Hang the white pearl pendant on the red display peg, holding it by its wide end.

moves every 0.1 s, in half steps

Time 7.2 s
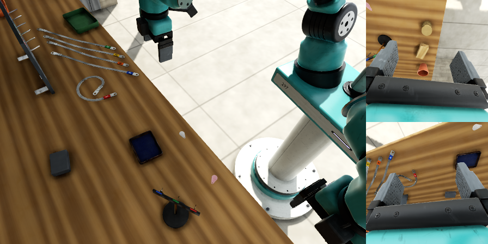C556 R485617394500600500549500413094 L561607270499600499549500413094

R500500500500500500460
R505504493500504500460
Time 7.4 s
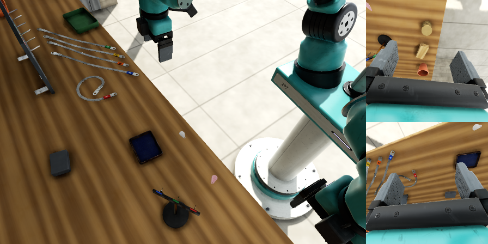C556 R485617394500600500549500413092 L561607270499600499549500413094

R508512482500512500460
R518526466500528500460
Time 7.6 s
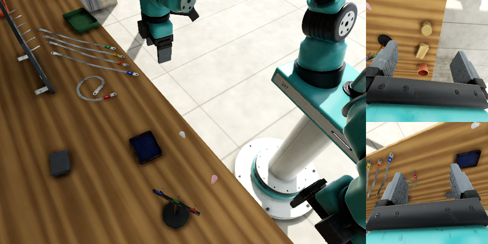C556 R486619391500600500543500410070 L561607270499600499549500413094

R526540448500544500460
R531552436500554500500
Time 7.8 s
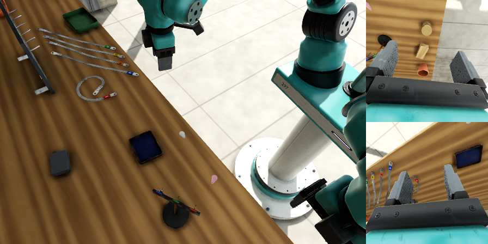C556 R488622387500600500531500405056 L561607270499600499549500413094

R534560433500560500500
R534562436498566501500
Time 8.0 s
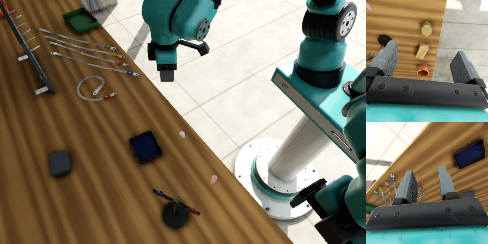C556 R493630378500600500503500400035 L561607270499600499549500413094

R533564437498568501500
R528564444499568498500
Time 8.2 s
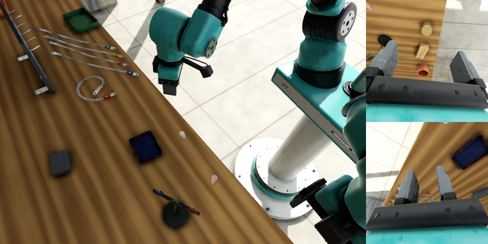C556 R496637371500600500478500402034 L561607270499600499549500413094

R525562452499568498500
R521562458500570500500
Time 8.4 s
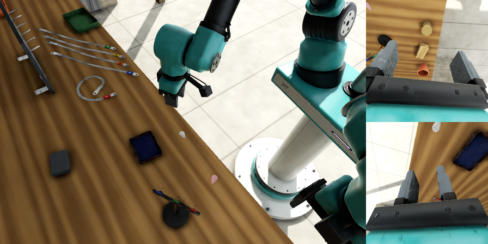C556 R498644366500600500453500412034 L561607270499600499549500413094

R519562464498568501500
R516564470498566501500
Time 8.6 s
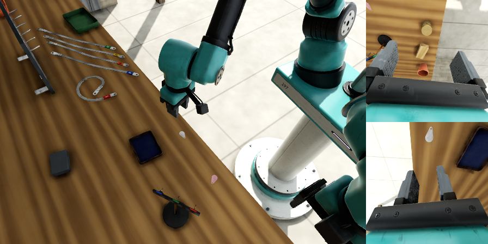C556 R501651362500600500432500426034 L561607270499600499549500413094

R512562477500564500500
R510558484500556500500
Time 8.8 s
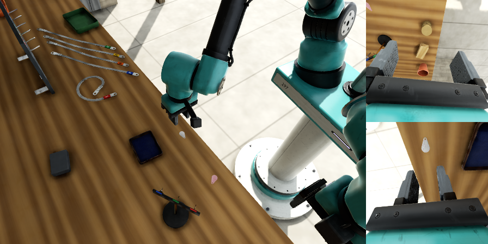C556 R502658360500600500417500444034 L561607270499600499549500413094

R506552492500546500500
R503542495500530500500
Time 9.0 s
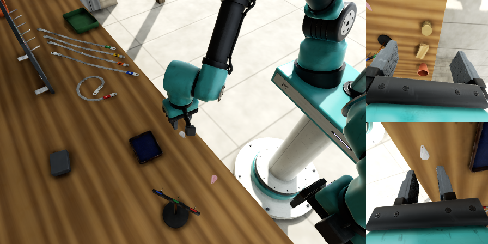C556 R502663359500600501410500457034 L561607270499600499549500413094

R500530497498514501500
R502516499
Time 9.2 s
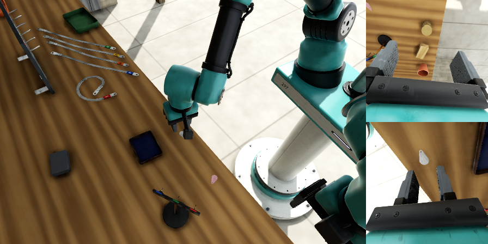C556 R502666359500600500408500461034 L561607270499600499549500413094

R500506500
hold
hold
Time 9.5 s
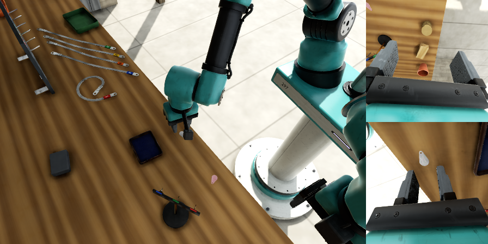C556 R502666359499600500408500461034 L561607270499600499549500413094

R500500500500500500497
R501506502
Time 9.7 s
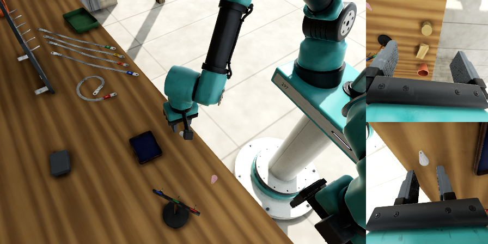C556 R502666359499600500408499461031 L561607270499600499549500413094

R503514503
R503524503500500500497
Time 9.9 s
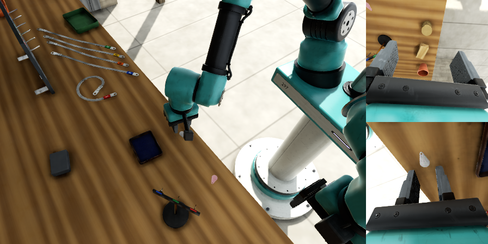C556 R502667359499600500408499461031 L561607270499600499549500413094

R503530503
R500524503500498500497
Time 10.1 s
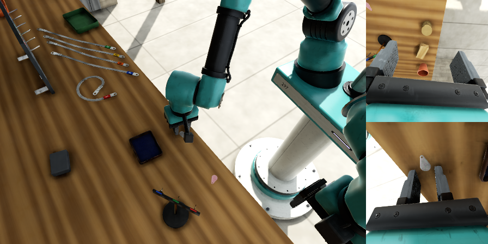C556 R503671360499600500408500460025 L561607270499600499549500413094

R501516502
R500514500
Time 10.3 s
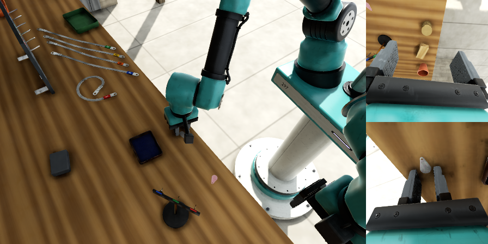C556 R503673360499600500408500460025 L561607270499600499549500413094

R500514500
R500510500
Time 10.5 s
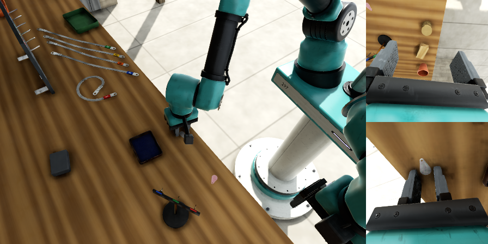C556 R503673360500600500408500460025 L562607270499600499549500413094

R500510500500500500497
hold
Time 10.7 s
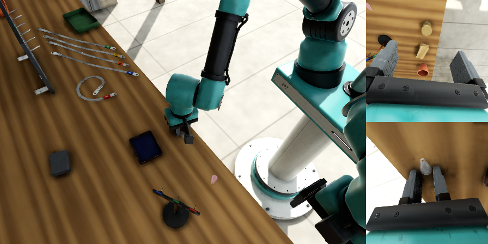C556 R503673360500600500408500460023 L562607270499600499549500413094

R499510498500500500497
hold
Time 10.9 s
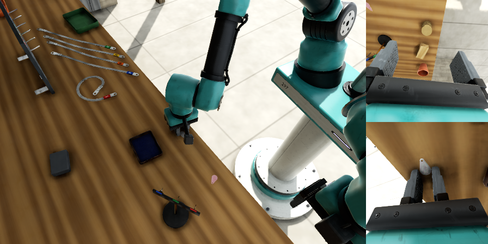C556 R503673360500600500408500460020 L561607270499600499549500413094

R500510500498500501497
hold
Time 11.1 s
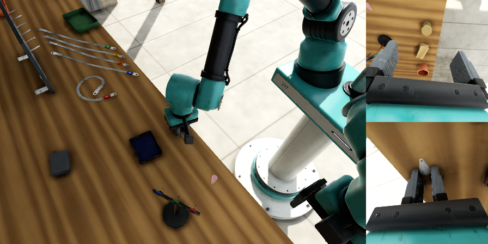C556 R503673360500600500408500460018 L561607270499600499549500413094

R498504501500500500497
R498478501
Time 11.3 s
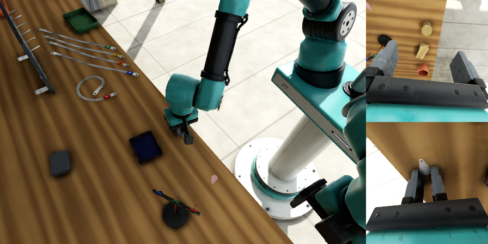C556 R503673360500600500408500460016 L561607270499600499549500413094

R497450500
R499456498
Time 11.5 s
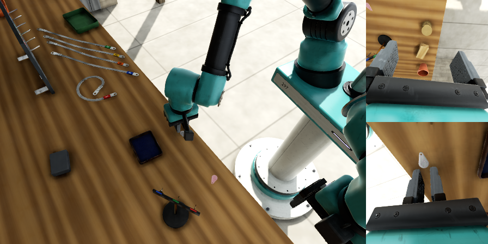C556 R503668360500600500408500460015 L561607270499600499549500413094

hold
hold
hold
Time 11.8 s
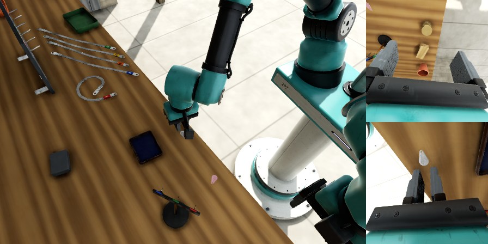C556 R503666360500600500408500460015 L561607270499600499549500413094

R503506500500504500510
R505512503500510500500
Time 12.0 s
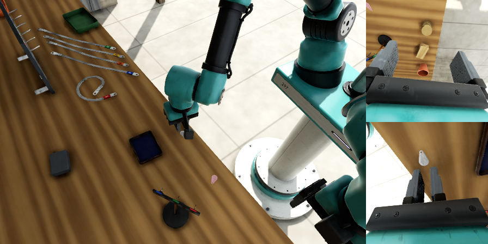C556 R503667360500600500408500461015 L561607270499600499549500413094

R505522503500512500500
R504528502500510500500
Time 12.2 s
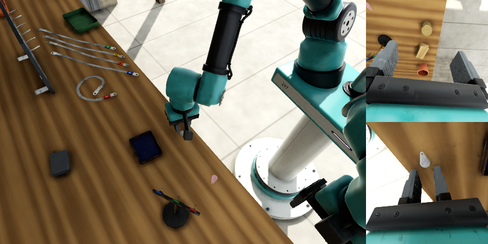C556 R503669360500600500406500465025 L561607270499600499549500413094

R503524500
R500516500500502500500
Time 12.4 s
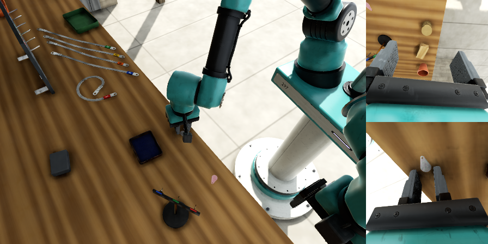C556 R504671360500600500406500467025 L561607270499600499549500413094

R500514500
R500514500
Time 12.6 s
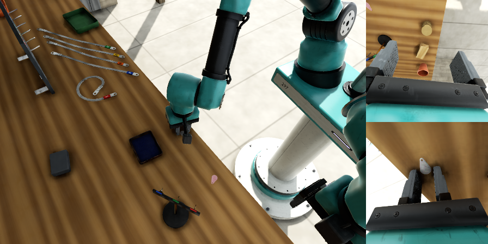C556 R504673360500600500405500467025 L561607270499600499549500413094

R500510500
R500510500500500500497
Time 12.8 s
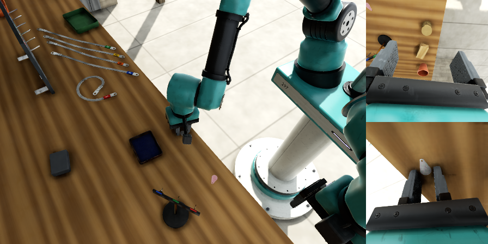C556 R504673360500600500405500467025 L561607270499600499549500413094

hold
R500510500500500500497
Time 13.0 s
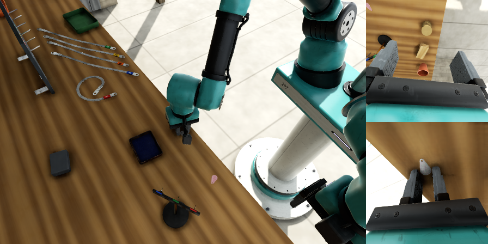C556 R504673360500600501405500468022 L561607270499600499549500413094

hold
R500510500500500500497
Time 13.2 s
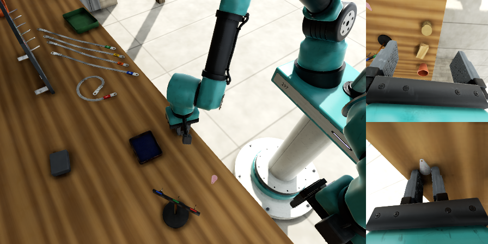C556 R504673360500600500405500468019 L561607270499600499549500413094

hold
R500504500500500500497
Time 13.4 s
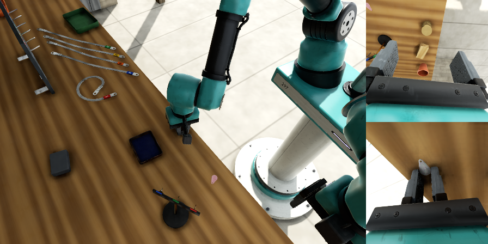C556 R504673360500600500405500468017 L561607270499600499549500413094

R500478500
R500450500
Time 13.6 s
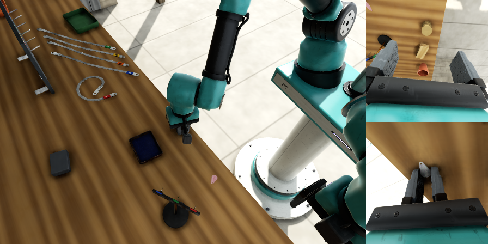C556 R504672360500600500405500468017 L561607270499600499549500413094

R499456498
R499482498
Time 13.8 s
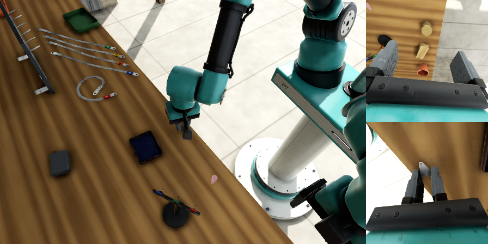C556 R504666360500600500405500468017 L561607270499600499549500413094

hold
hold
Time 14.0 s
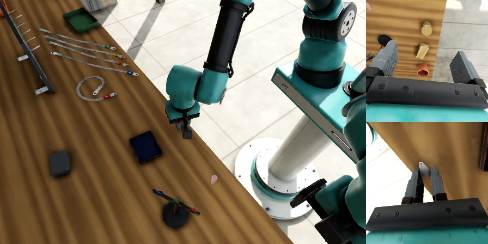C556 R504666360500600500405500468017 L561607270499600499549500413094

R502490499497500503500
R502476493493502504500
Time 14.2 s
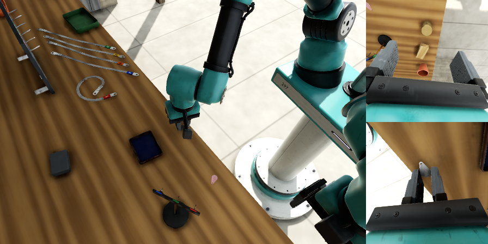C556 R504665360499600499405499468017 L561607270499600499549500413094

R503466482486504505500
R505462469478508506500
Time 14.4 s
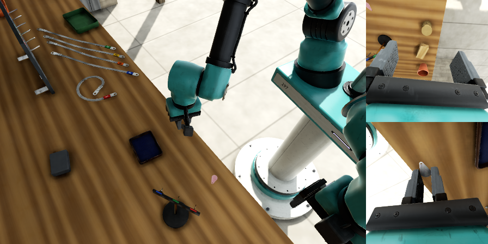C556 R504662358498600495405496469017 L561607270499600499549500413094

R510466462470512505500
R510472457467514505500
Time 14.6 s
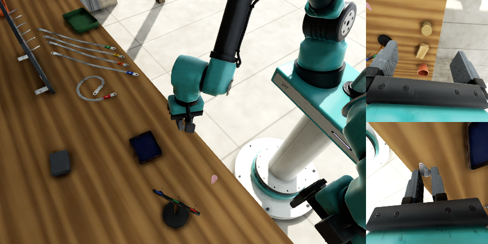C556 R505658354495599484404491474017 L561607270499600499549500413094

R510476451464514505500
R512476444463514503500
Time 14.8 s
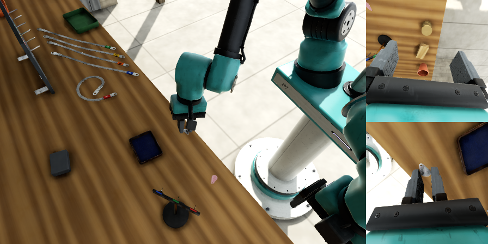C556 R506656350493597475403487479017 L561607270499600499549500413094

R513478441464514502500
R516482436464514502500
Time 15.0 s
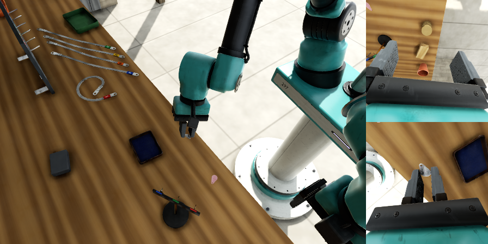C556 R508653342490591460402483488017 L561607270499600499549500413094

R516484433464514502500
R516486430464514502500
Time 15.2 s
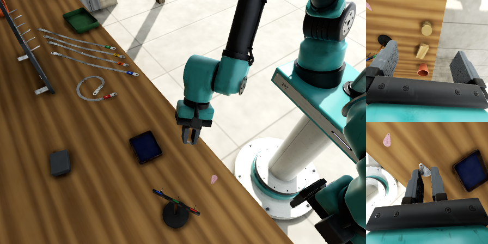C556 R509651335487585449402482495017 L561607270499600499549500413094

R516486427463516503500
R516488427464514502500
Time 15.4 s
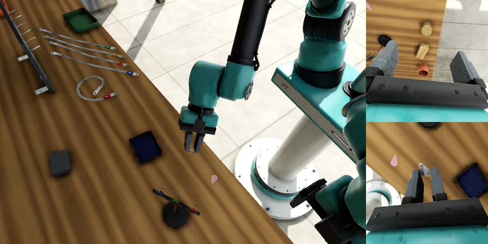C556 R511650327482577439402480504017 L561607270499600499549500413094

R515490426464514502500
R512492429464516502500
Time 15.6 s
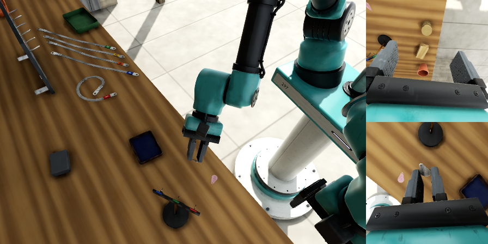C556 R512649321479571432402481510017 L561607270499600499549500413094

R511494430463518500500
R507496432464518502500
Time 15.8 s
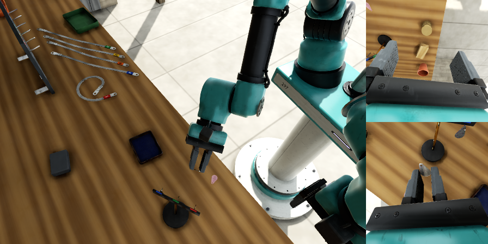C556 R513648312473558423404483521017 L561607270499600499549500413094

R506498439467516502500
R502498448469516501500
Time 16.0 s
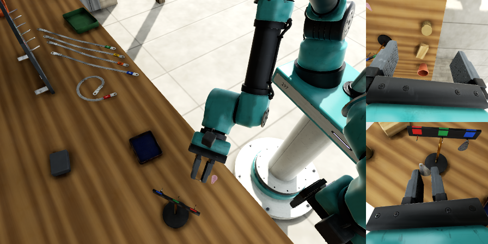C556 R514648305468549419405485529017 L561607270499600499549500413094

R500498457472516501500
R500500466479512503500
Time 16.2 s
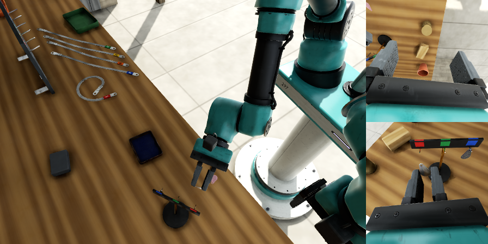C556 R514647300463540416407489536017 L561607270499600499549500413094

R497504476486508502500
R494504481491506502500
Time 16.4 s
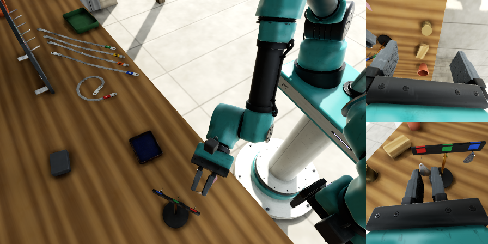C556 R514648297460534415409490539017 L561607270499600499549500413094

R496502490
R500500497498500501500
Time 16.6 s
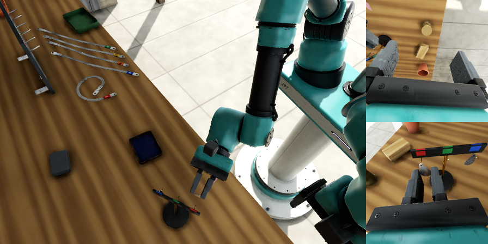C556 R513648296458533415409490541017 L561607270499600499549500413094

hold
R500500500
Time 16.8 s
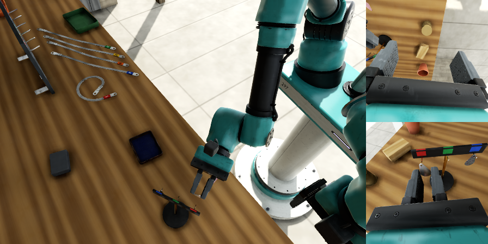C556 R513648296458532415409490541017 L561607270499600499549500413094

hold
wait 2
R500502500503500497500
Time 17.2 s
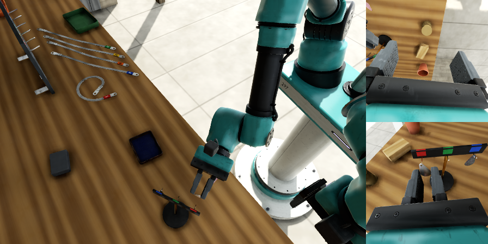C556 R513648296459533415409490541017 L561607270499600499549500413094

R500502500507500496500
R500502497512500495500
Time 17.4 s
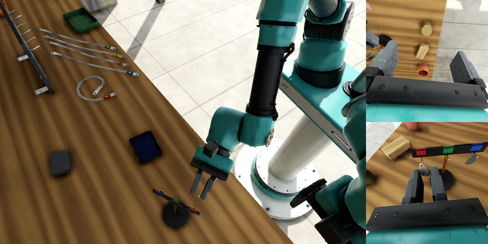C556 R513648296459535416409490540017 L561607270499600499549500413094

R500504497515500493500
R500506497515500493500
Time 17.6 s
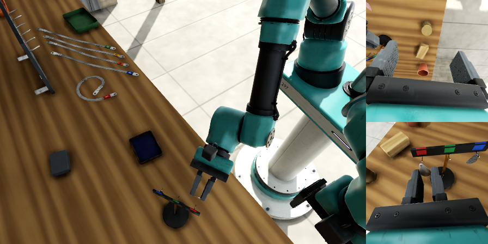C556 R514648295460541418409491540017 L561607270499600499549500413094

R500506500513500494500
R500504500509500495500
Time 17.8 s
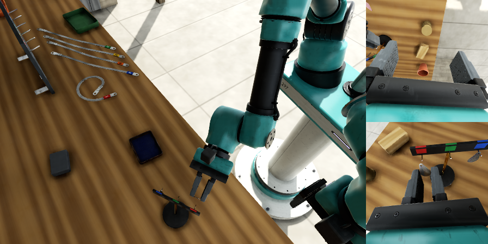C556 R514649295461546420408491539017 L561607270499600499549500413094

R500502500505500496500
hold
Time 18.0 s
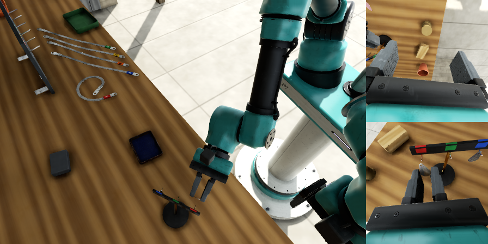C556 R514649295462548421408492539017 L561607270499600499549500413094

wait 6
R499500498
R499502496
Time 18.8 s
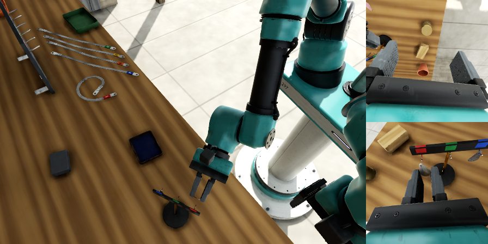C556 R514649295462548421408492539017 L561607270499600499549500413094

R498504494
R496504493
